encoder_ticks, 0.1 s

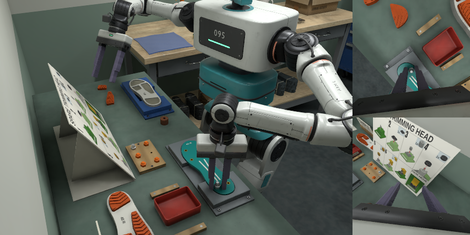R joints 46 87 -33 134 -98 69 28, 437 -302 193, 54 19 -82, 34 -94 0, 76. L joints 64 60 -69 120 -102 94 106, 386 258 43, 0 0 -100, 76 -65 0, 25. Torso joints 379. Base. Camera 873 688 702, -51 -65 -55, -78 62 -1
2573,3043,1668,3571,930,2835,2362,76,2773,2729,1259,3413,882,3120,3258,25,379,0,0,2048

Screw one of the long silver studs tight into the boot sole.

2573,3042,1668,3571,930,2835,2362,76,2755,2725,1281,3413,876,3131,3564,0,379,0,0,2048
